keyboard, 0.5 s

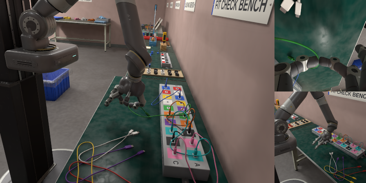R -17 445 868, -12 92 37, -96 -21 20, 0, tips 0 -15 158, 30 95 176, 0 6 161, -30 94 176. Base. Camera 1280, 2 39 92, 100 -6 0

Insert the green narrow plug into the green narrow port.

> a38 f43 w20 e6
